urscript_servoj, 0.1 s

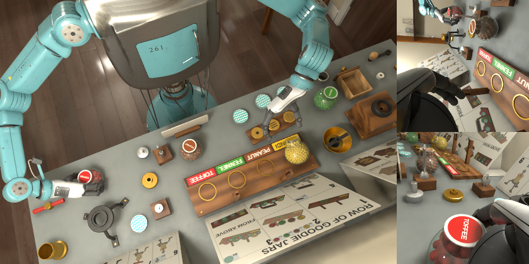R joints 21 66 -23 72 116 -78 -52, 379 -419 884, -35 35 -87, 71 70 0, 76, tips 16 3 124, 21 93 126, 4 94 125. L joints 39 52 -23 116 78 -65 -67, 509 221 1042, 64 -3 -77, 5 100 0, 85, tips 16 3 124, 21 -97 125, 4 -97 126. Torso joints 338. Base. Camera 714 -87 1853, -34 8 -94, 37 93 -6
servoj([0.3739, 1.1454, -0.4019, 1.2628, 2.0310, -1.3672, -0.9103]) # right
rq_move(54) # right
set_thumb([0.016, 0.003, 0.124]) # right
set_index([0.021, 0.093, 0.126]) # right
set_middle([0.004, 0.094, 0.125]) # right
servoj([0.6784, 0.9009, -0.4025, 2.0243, 1.3571, -1.1407, -1.1779]) # left
rq_move(29) # left
set_thumb([0.016, 0.003, 0.124]) # left
set_index([0.021, -0.097, 0.125]) # left
set_middle([0.004, -0.097, 0.126]) # left
set_torso([0.338])
set_base([0.000, 0.000, 0.0000])

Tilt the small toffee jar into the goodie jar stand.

servoj([0.3763, 1.1607, -0.3948, 1.2916, 2.0371, -1.3683, -0.8829]) # right
rq_move(92) # right
set_thumb([0.016, 0.025, 0.124]) # right
set_index([0.020, 0.079, 0.126]) # right
set_middle([0.004, 0.086, 0.125]) # right
servoj([0.6769, 0.9022, -0.4013, 2.0253, 1.3582, -1.1399, -1.1783]) # left
set_index([0.021, -0.096, 0.125]) # left
